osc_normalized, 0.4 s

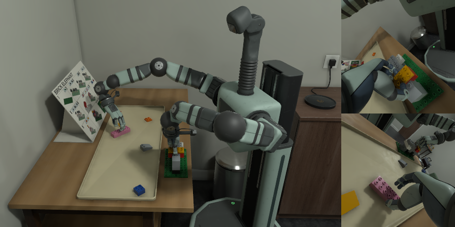R 545 -304 827, -1 -1 -100, -43 90 0, 41, tips 13 12 105, 20 66 105, 5 66 105, -8 34 56. L 357 23 866, -2 13 -99, 30 95 12, 18, tips 14 -18 91, 14 -58 91, 5 -38 53, -8 -36 47. Base. Camera 674 980 1586, -26 -84 -48, -96 29 0

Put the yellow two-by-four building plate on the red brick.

[0.000, 0.000, 0.000, 0.000, 0.000, 0.000, -0.03, 0.000, 0.000, 0.000, 0.000, 0.000, 0.000, 0.000, 0.000, 0.000, 0.000, 0.000, 0.000, -0.003, 0.000, 0.037, 0.000, 0.000, 0.000, 0.44, -0.001, 0.015, 0.000, 0.000, -0.022, 0.001, 0.000, 0.003, 0.013, 0.000, 0.003, 0.013, 0.000, 0.000, 0.000]
